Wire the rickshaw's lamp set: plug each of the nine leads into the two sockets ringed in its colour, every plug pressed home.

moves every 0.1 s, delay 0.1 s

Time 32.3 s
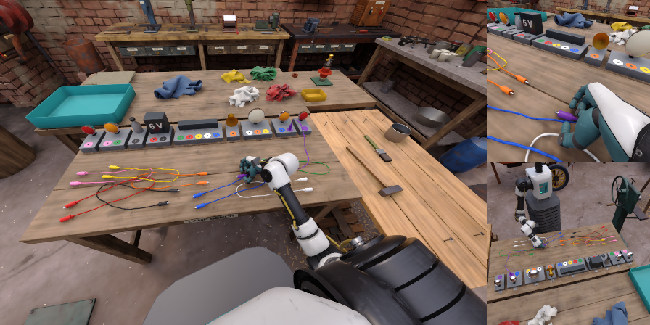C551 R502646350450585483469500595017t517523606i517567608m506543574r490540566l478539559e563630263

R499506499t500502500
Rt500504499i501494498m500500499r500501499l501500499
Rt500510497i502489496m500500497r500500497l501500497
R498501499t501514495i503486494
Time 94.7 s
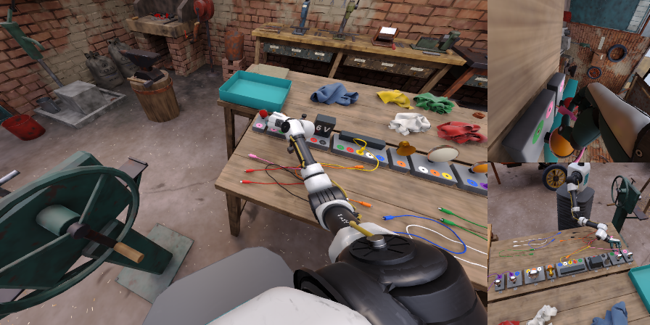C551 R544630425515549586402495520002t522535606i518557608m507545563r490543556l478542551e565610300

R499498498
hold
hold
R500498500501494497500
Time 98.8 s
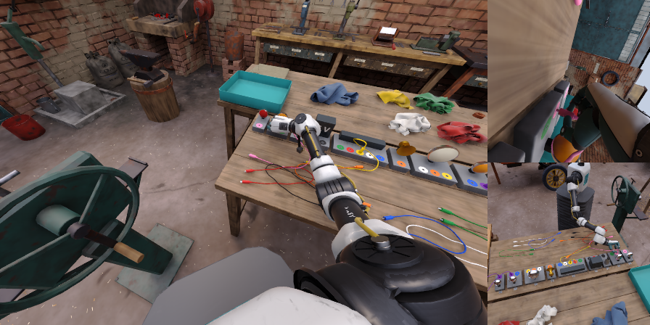C551 R544634424495546589400500495002t518535606i518557608m507545563r490543556l478542551e570604304

hold
R501503498t501515492i503485491
R501506498t502518489i504482488
R501507498t502519489
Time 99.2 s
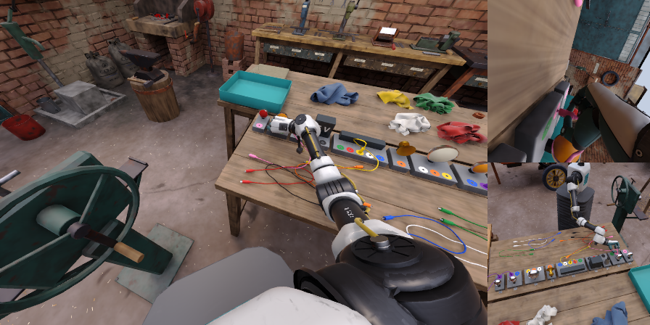C551 R544634424495546589400500495002t517535606i518557609m507545563r490543556l478542551e570604305

R501508499i504481487
R500509498
R499508496
R501508494
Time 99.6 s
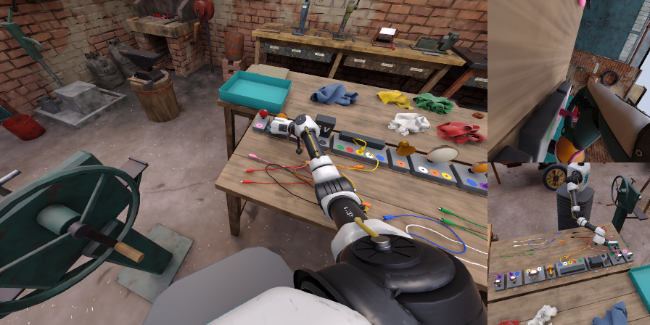C551 R544636425495546589400500495001t517535606i518557609m507545563r490543556l478542551e569604305

R503509493
R505509494
R505510496
R504509497
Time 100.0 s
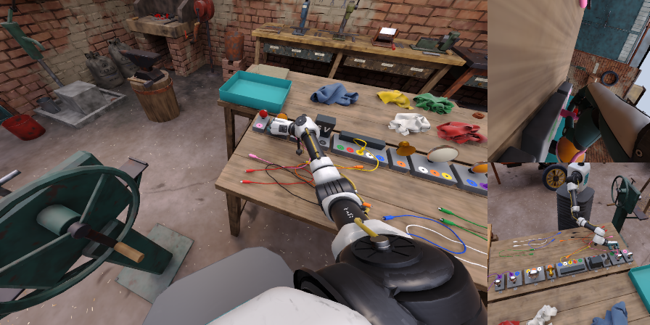C551 R544636424495545589400500495001t514536606i518558609m507545563r490543556l478542551e570605305

R502509497
R501509497
hold
hold
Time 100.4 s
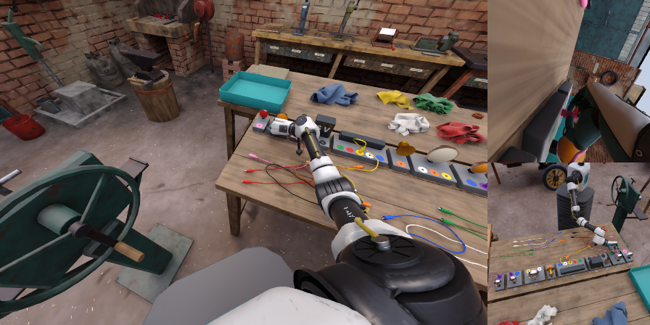C551 R544636425495545589400500495001t514536606i518558609m507545563r490543556l478542551e569604306

R501503497t505515491i504483488m500500501l500500501
R500498497t503503498i501496495m500499505r500498503l500500503
R500497496t502489501i499512498m500498508r500498507l501498506
R500496493t501483501i498518499m500500506r500498508l501498507
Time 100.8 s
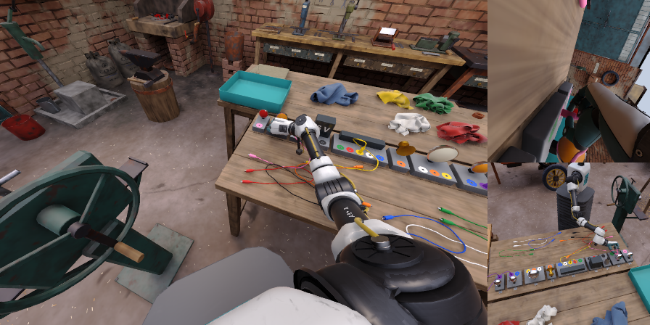C551 R544636424495546588400500495001t515535606i518559608m507544566r490542558l478541553e569605304

R500492488t500482501i498519499m499500506
R500488483t500489501i499510500m499500504r500499503l501499503
R501483476t500496500i499502500l500500501
R501479471i500499500r500500501l500500501
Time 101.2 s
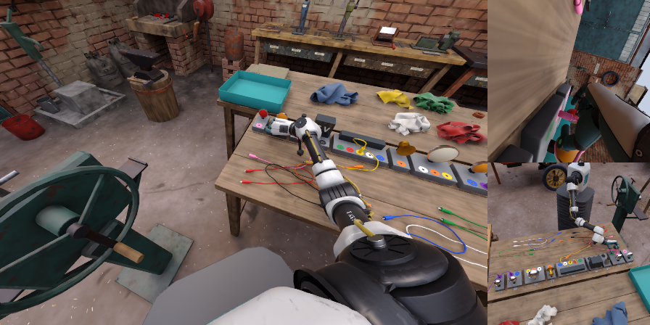C551 R544634419496546588400501495028t516517607i516577607m506544573r490540565l479539559e576607298

R500480471500500501500i500499500
R499482475499502502500
R498485480496505505500
R497486483494509509500
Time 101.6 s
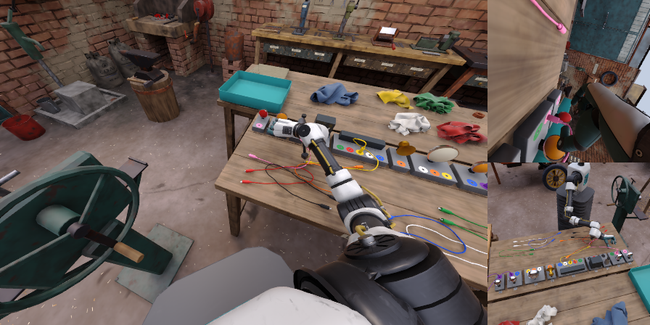C551 R544626408496547588400499497028t516517607i516576607m506544574r490540566l478539560e586606289

R496487484492512513500
R495488484490514515500
R495488484489515517500
R494489485488516517500
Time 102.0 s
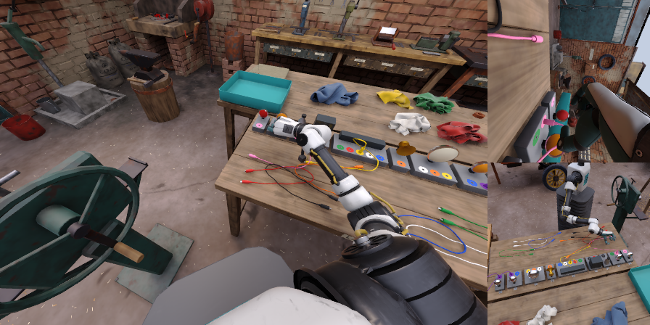C551 R544623403501556583402484512028t516517607i516576607m506544574r490541566l478539560e590607285

R493491486487517518500
R491491486487518519500
R489493486486520520500
R488493486485521522500
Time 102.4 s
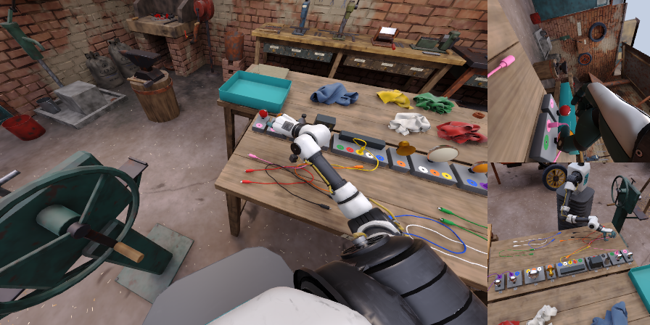C551 R541620397503571570415465539028t516517607i516576607m506544574r490541566l478539560e589609282

R487494487484522523500
R488496487483523524500
R488498487483523524500
R488500486483523524500
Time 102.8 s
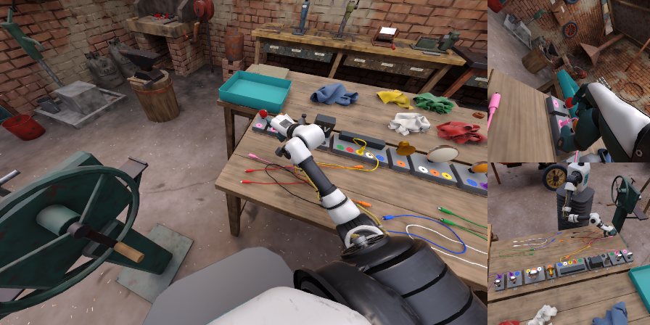C551 R536619390495587550450455574028t516517607i516576607m506544574r490541566l478539560e580617280

R488502486484522523500
R488503486484522523500
R488506486483523524500
R488508486483523524500
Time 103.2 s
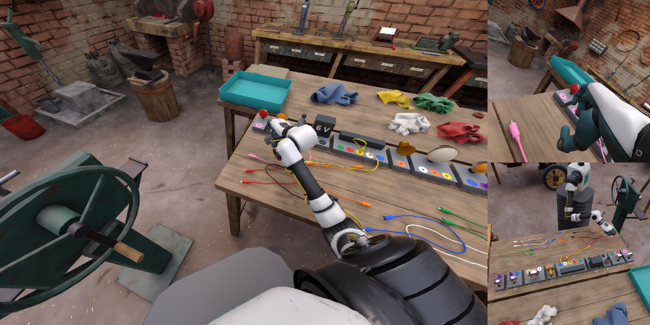C551 R531621384478592533491465593028t516517607i516576607m506544574r490541566l478539560e571622279

R488510486484522523500
R488513486485520521500
R488516487487517518500
R489519489490513514500
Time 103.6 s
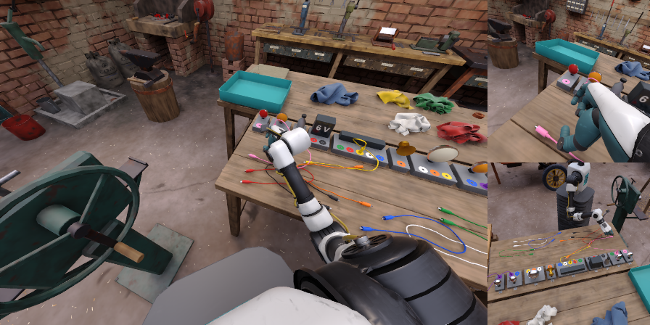C551 R525626378457588522528490596028t516517607i516576607m506544574r490541566l478539560e564625277

R492519493494508508500
R494517496
R497509498
R498503499
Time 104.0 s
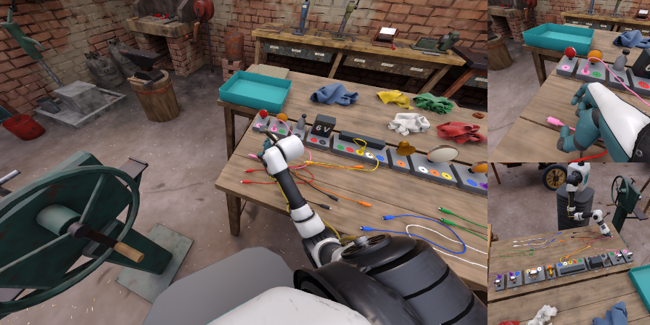C551 R522633376450585520538500593028t516517607i516576607m506544574r490541566l478539560e560628273

hold
hold
R493506502500501500500t501506499i501494500
R487515504500502499500i501490500
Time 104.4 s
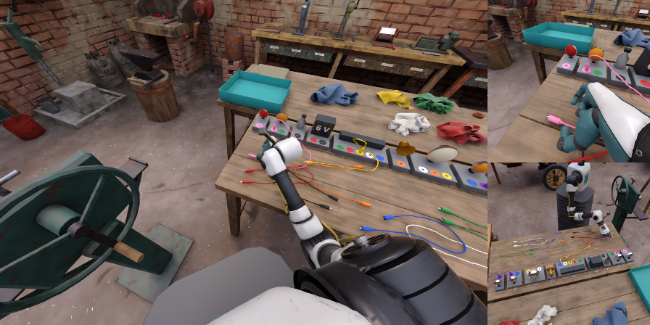C551 R522634376451585520537500593028t516517607i516576607m506544574r490541566l478539560e558628273

R484521505500503499500i501495500
R486520504500503499500t500502500i500495500
R490518503i500498500
R494515501501501500500
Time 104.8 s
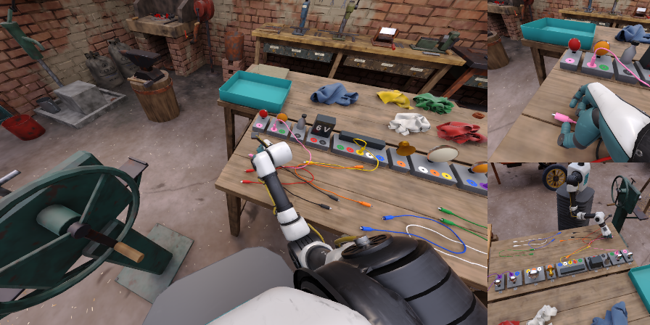C551 R517642378452585521541500591018t517523606i517569607m506544574r490541566l478539560e549630272

R497511500t500503500
R498508499t500501500
R498503500t501505499i501495498m501500499r500500499l501500499
Rt501502500i500499500m500500501r499500500l501500500
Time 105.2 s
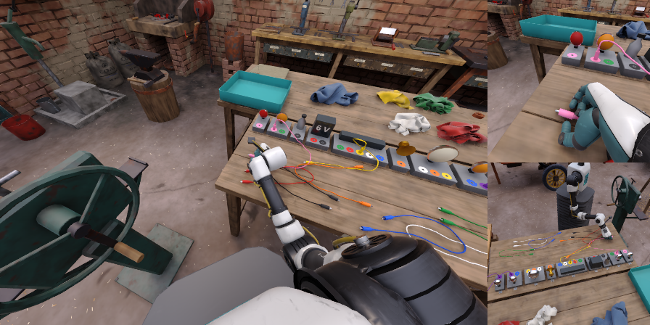C551 R515648379452585522541500591016t516525606i517567608m506544574r490541566l478539560e546631270

Rt501506498i501494498m500500499r500500499l500500499
Rt501511496i502490496m500500497r500500497l500500497
Rt500500501i500502501m500500501r500500501l500500501
Rl500500501
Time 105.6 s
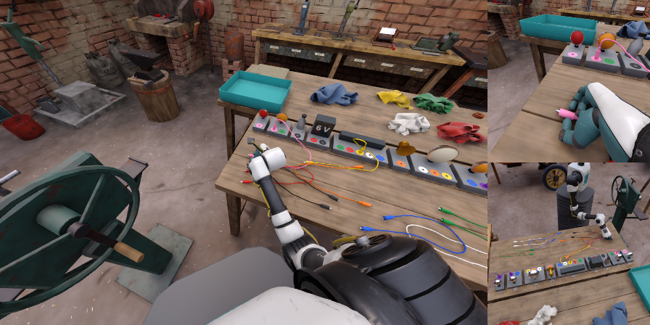C551 R515648379452585522541500591006t518531604i518561605m506543572r490540565l479539558e546631270

Rt499496502i499502502r500500502
Rt500501499i500495499m500500499r500500498l500500499
Rm500500497r500500497l501500497
Rt501503499i501496499m500500497r500500497
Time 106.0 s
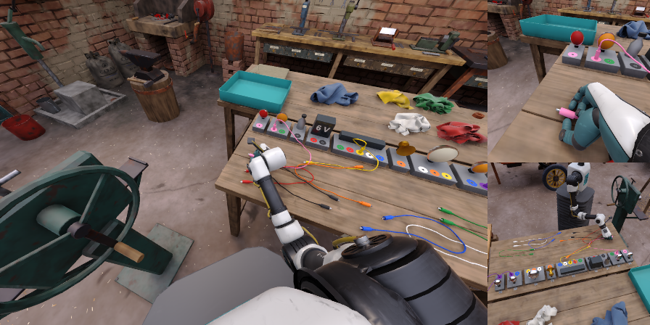C551 R515648379452585522541500591007t517530605i518561607m506543573r490540565l478539559e546631270

Ri500497500m500500497r500500497l501501497
Rt500502500m500500497r500500497
Rt500502500i500497500m500500497r500500497l500500498
Rt500503500m500500497r500500497l500500498
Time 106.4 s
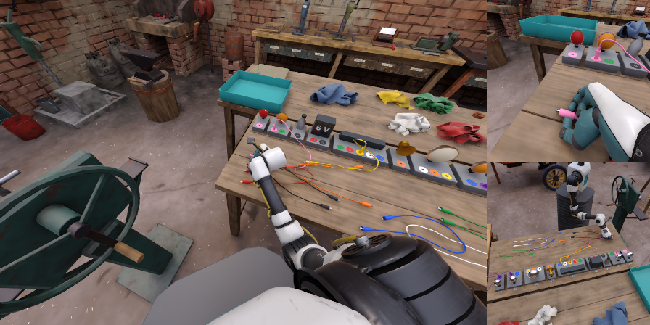C551 R515648379452585522541500591003t518532605i518558607m506543569r490540561l479540555e546631270

Rt500501500r500501498
Rm500501499l500501499
Rm500501500r500501500
Rm500501501r500501501l500500501
hold
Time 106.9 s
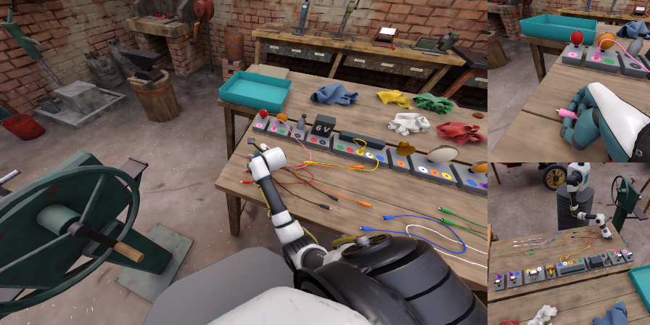C551 R515648379452585522541500591003t518533606i518558607m506544567r490542560l478540554e546631270

hold
hold
R500499499
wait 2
R498492501500500499500t500502500i501497499m500500501
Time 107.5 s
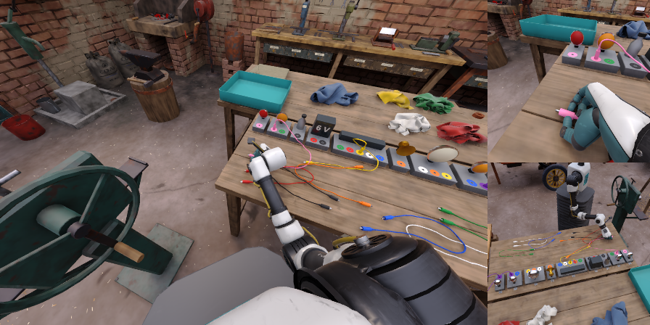C551 R515648379452585522541500591003t518533605i518558607m506544567r490542560l478540554e546631270

R497483505501498498500t500504499i501495498m500500499r499500499l500500499
R494476513504494493500t500504498m500500497r499501498l500501498
R492477519507490487500t500505498i501494498r500501497
R488478525510485481500m500500497l500501498
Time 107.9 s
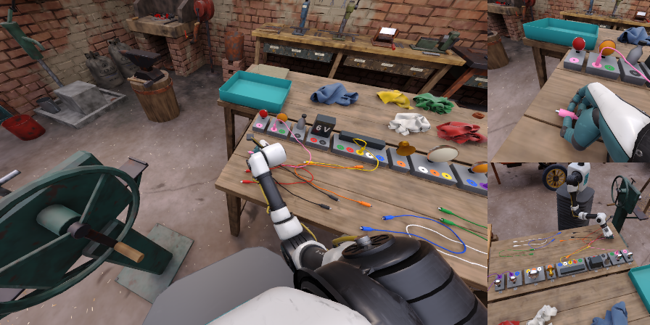C551 R514642383457587523536494593002t518534606i519558607m506544565r490542559l478541553e543629276

R486481529511482478500t501506498i501493497m500501498r500501498
R487485530512480476500t501507497i501492496
R488487529514479474500t501509496i501491495
R490488527514479473500t501510495i502490494
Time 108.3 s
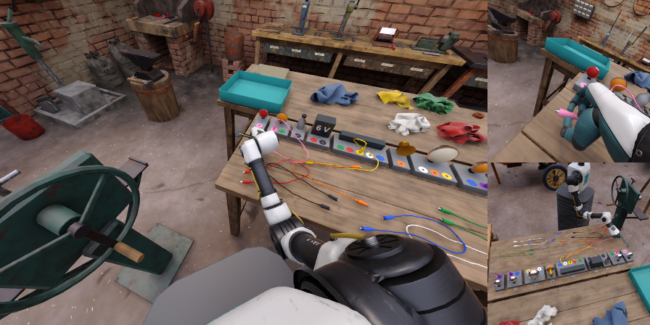C551 R510636393476593527511475596002t518534606i519557608m506545563r490543556l478542552e536626283

R491489526514479474500t501511494i502489493
R493491525514479474500t501512494i502488493l500500499
R494492525514479474500
R496492525514479474500
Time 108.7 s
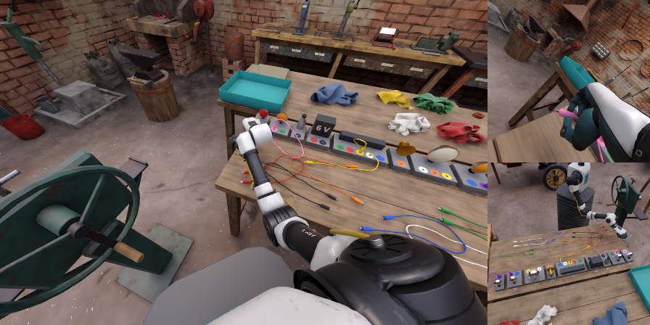C551 R507632407503590544464460584002t518534606i521557608m506545563r490543556l478542551e531621292

R498493526514478474500t502513493
R502494526513479475500
R507493525513480475500
R513494520513480476500
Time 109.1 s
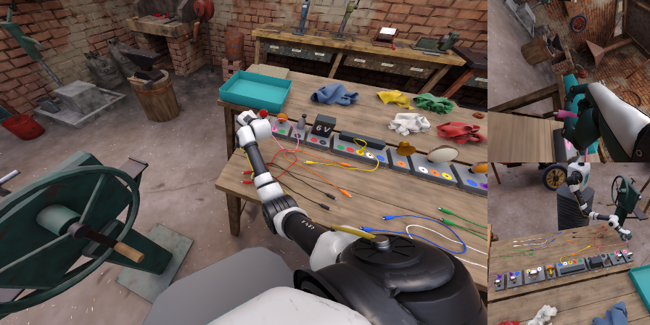C551 R507630417516578561432464564002t516534607i526556608m506545563r490543556l478542551e532617297

R520494516512481477500t505513492i496488491
R527496511511482478500
R530498508511483480500
R527502507509486483500i502489493
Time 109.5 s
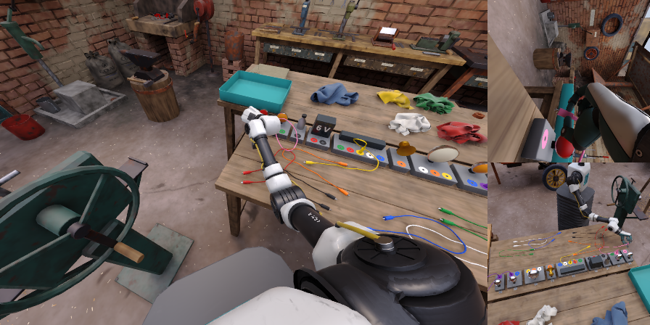C551 R515628425520560578409481538002t518534607i518557608m506545563r490543556l478542551e539613302

R520504509507490488500
R512505510504494493500
R507506509502496496500
R503503505
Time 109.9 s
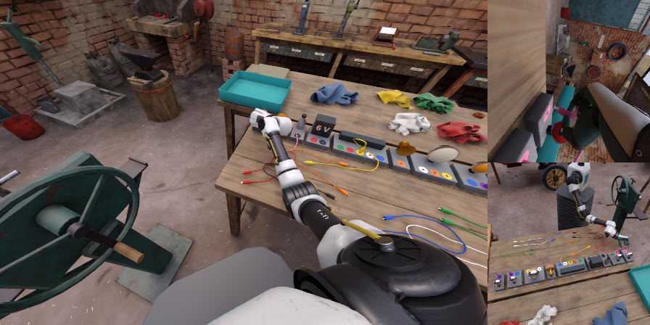C551 R523630430517548586403495522002t520534606i518557608m506545563r490543556l478542551e546610305

hold
hold
hold
hold
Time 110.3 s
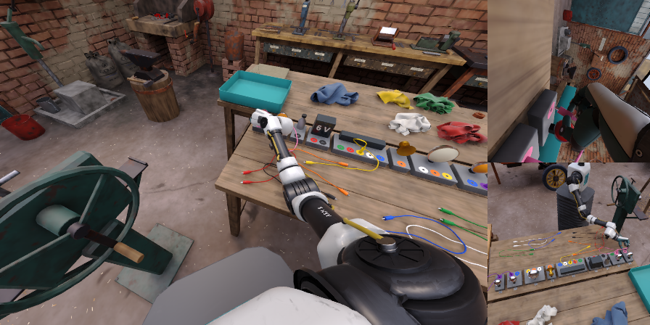C551 R525631432516547587402497520002t520534606i518557608m506545563r490543556l478542551e546609307

hold
hold
R499497498t500512493
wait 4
R500496500500500494500
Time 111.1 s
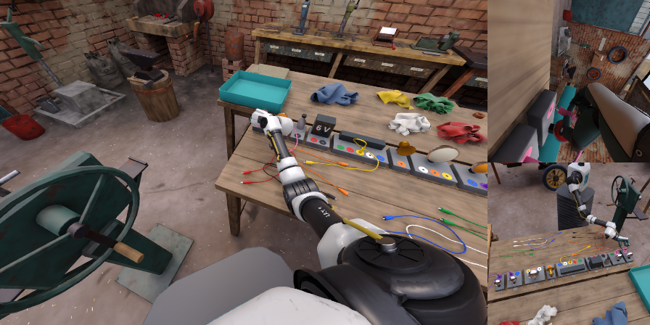C551 R524631431516547587402497520002t520534606i518557608m506545563r490543556l478542551e546609307

R501496502500500488500
R500496503500500488500
R501499503500500492500
R501501501500500496500
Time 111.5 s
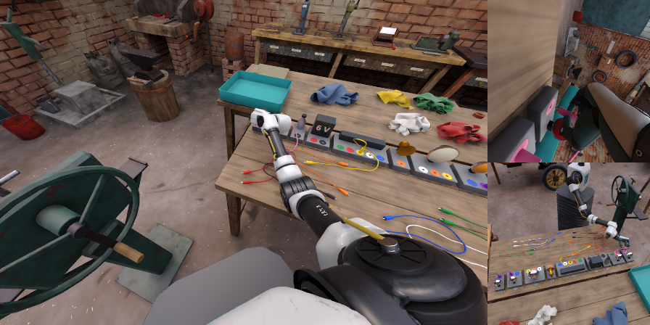C551 R525630433522545587402508520002t520534606i518557608m506545563r490543556l478542551e544608308

R500502499
R499504498
R499504498
R499503496
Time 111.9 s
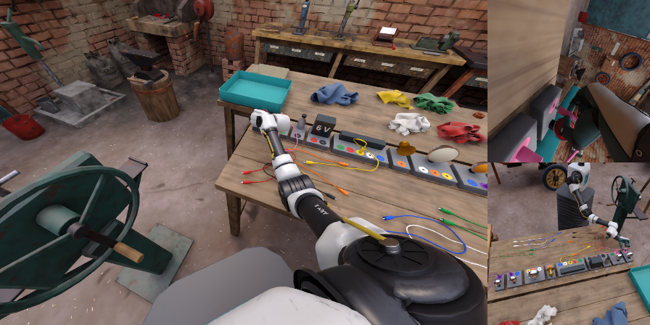C551 R525632433523544587403512520002t520534606i518557608m506545563r490543556l478542551e542607308

R499503494
hold
R500502496
hold
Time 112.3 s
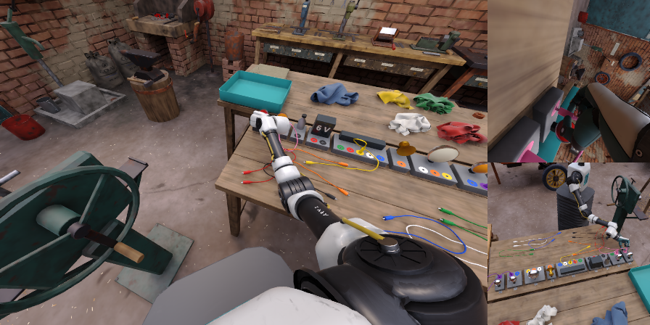C551 R525633432523543587403512520002t518534606i518557608m506545563r490543556l478542551e543608308

hold
Rt501512494i503487492
hold
hold
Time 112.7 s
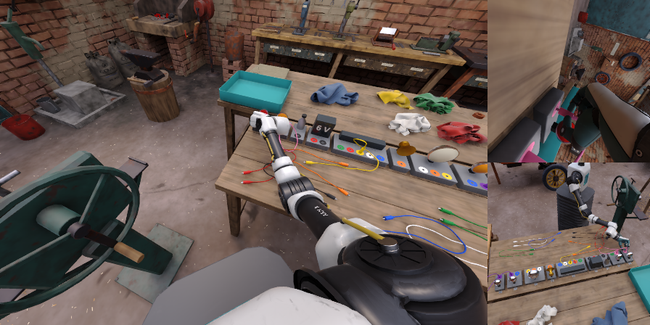C551 R525633432523544587403511520002t519534606i518557608m506545563r490543556l478542551e543609307

hold
hold
R501502498t501514493i503486491
R501505498t501517490i504483488
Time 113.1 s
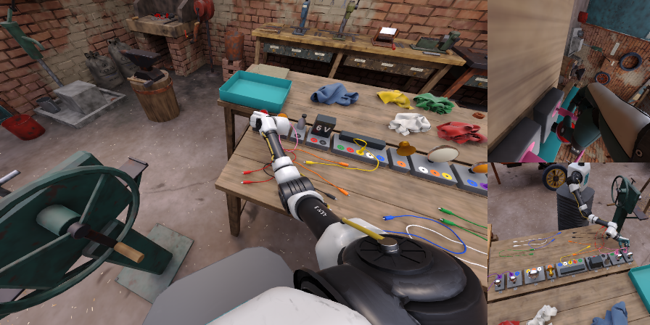C551 R525633432523544587403511520002t518534606i518557608m506545563r490543556l478542551e543609307

R502507498
R502509498t502517490i504482488
R501509498
R499508496
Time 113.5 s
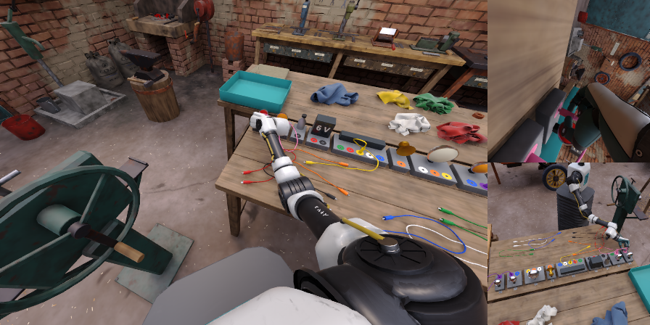C551 R525635433523543587403511520002t516535606i518558608m506545563r490543556l478542551e543608308

R500509494
R503510493
R505510494
R506508497
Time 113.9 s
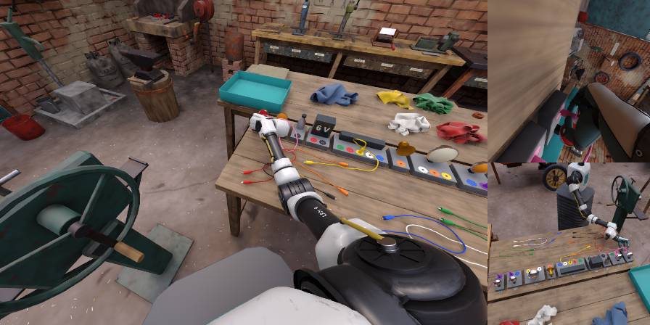C551 R525636432523543587403511520002t516535606i518558609m506545563r490543556l478542551e543609307

R504507499
R502506499
hold
hold
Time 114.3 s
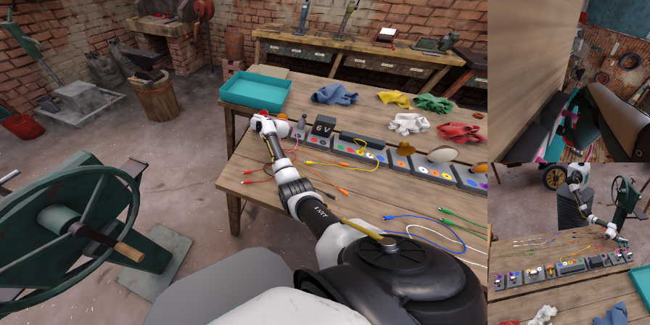C551 R525637432523543587403511520002t516535606i518558609m506545563r490543556l478542551e543609307

R501501499t503513493i503485490
R500498500t501504498i501495497
R500497498t500499500i500501500
R500496495t499497500i499503500
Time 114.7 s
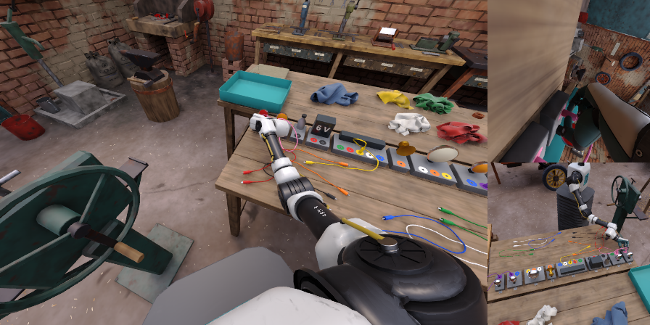C551 R525637432523544587403511520002t517534606i519558609m506545563r490543556l478542551e543609307

R498493490t499494500i499505500
R496488484t499485501i498518499m500499505r500498503l501499504
R494482476t498486501m500500506r500499503l500499503
R494480473t499490501i499512499m500500506r500498506l501498506
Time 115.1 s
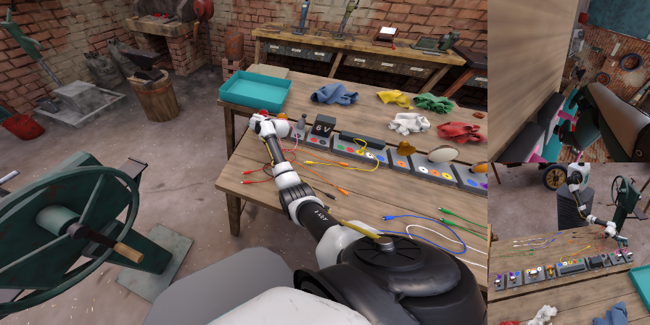C551 R524633426523544587403512520023t516521607i517573608m506544567r490542558l478541553e544614302

R496485480t500496500m500500506r500499503l500499503
R498493492i500500499m500499505r500500502
Ri500499500m500499504r500500502l500500502
Rt501500500
